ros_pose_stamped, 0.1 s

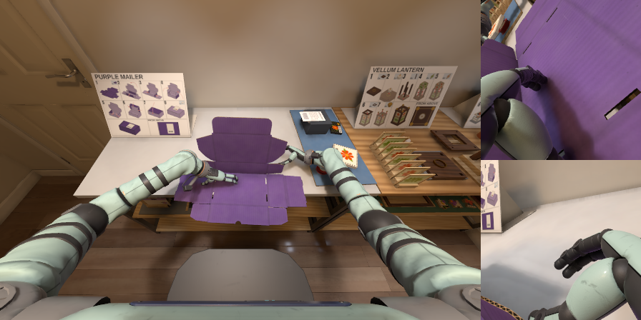R 541 -163 848, -23 88 -41, 97 26 0, 50, tips 13 8 105, 18 70 105, 3 70 105. L 440 88 797, 9 -1 -100, -6 100 -2, 81, tips 13 32 88, 17 -110 90, 4 -112 90. Base. Head 0 49. Camera 109 0 1411, 60 0 -80, 0 -100 0
right_pose: {position: {x: 0.5411, y: -0.1634, z: 0.8478}, orientation: {x: -0.513, y: -0.665, z: -0.331, w: 0.430}}
right_gripper: {position: 0.0495}
right_thumb: {thumb_x: 0.0129, thumb_y: 0.0081, thumb_z: 0.1045}
right_index: {index_x: 0.0176, index_y: 0.0704, index_z: 0.1054}
right_middle: {middle_x: 0.0033, middle_y: 0.0700, middle_z: 0.1053}
left_pose: {position: {x: 0.4395, y: 0.0882, z: 0.7968}, orientation: {x: -0.029, y: 0.999, z: -0.007, w: 0.045}}
left_gripper: {position: 0.0806}
left_thumb: {thumb_x: 0.0129, thumb_y: 0.0317, thumb_z: 0.0885}
left_index: {index_x: 0.0171, index_y: -0.1102, index_z: 0.0897}
left_middle: {middle_x: 0.0036, middle_y: -0.1116, middle_z: 0.0899}
base: {forward: 0.0000, left: 0.0000, turn_left: 0.000}
head: {pan: 0.001, tilt: 0.849}

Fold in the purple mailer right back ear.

right_pose: {position: {x: 0.5137, y: -0.1550, z: 0.8458}, orientation: {x: -0.535, y: -0.643, z: -0.350, w: 0.422}}
right_gripper: {position: 0.0494}
right_thumb: {thumb_x: 0.0127, thumb_y: 0.0077, thumb_z: 0.1045}
right_index: {index_x: 0.0175, index_y: 0.0701, index_z: 0.1054}
right_middle: {middle_x: 0.0031, middle_y: 0.0694, middle_z: 0.1052}
left_pose: {position: {x: 0.4393, y: 0.0883, z: 0.7893}, orientation: {x: -0.029, y: 0.999, z: -0.005, w: 0.044}}
left_thumb: {thumb_x: 0.0129, thumb_y: 0.0302, thumb_z: 0.0903}
left_index: {index_x: 0.0169, index_y: -0.1092, index_z: 0.0905}
left_middle: {middle_x: 0.0036, middle_y: -0.1076, middle_z: 0.0939}
base: {forward: -0.0001, left: -0.0001, turn_left: 0.000}
